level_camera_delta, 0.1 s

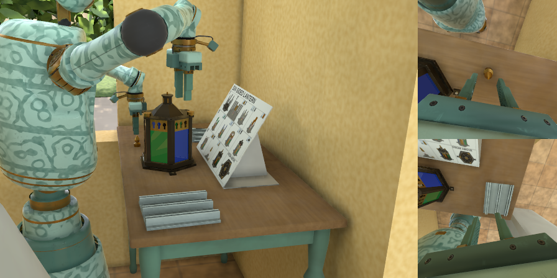R -65 234 1177, 0 100 -1, 57 0 -82, 34. L -284 485 1685, 0 100 -1, -22 1 97, 44. Base. Camera 1336, 1 29 96, 100 -2 0

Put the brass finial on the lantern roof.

L501506503 B500500500
